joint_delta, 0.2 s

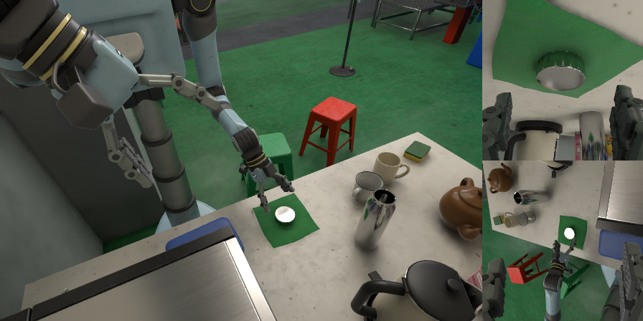R joints 87 -14 34 31 -106 -158, 646 34 554, 5 53 -85, 10 -84 -53, 104. L joints -7 1 102 -14 -63 28, 447 302 68, 52 23 -82, -41 91 0, 94. Torso joints 602. Camera 939 10 768, -70 25 -67, 39 92 -7

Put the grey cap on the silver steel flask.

R499500501500499500500 L531507424501545512501
